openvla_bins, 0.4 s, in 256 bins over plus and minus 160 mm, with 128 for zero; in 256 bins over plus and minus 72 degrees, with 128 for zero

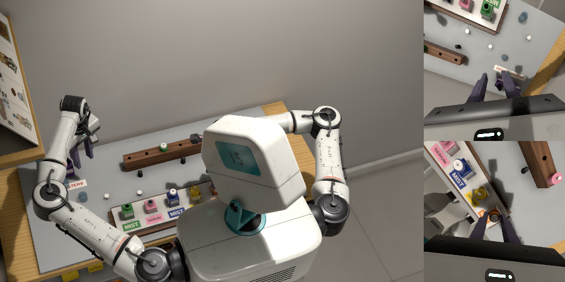R 18 125 1936, -6 59 80, 35 -74 58, 37. L -403 57 1882, -7 59 80, -64 59 -49, 41. Base. Camera 1728, 7 -59 -80

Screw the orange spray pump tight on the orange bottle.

128 128 128 133 81 65 73 128 128 128 128 128 128 81 128 128 128
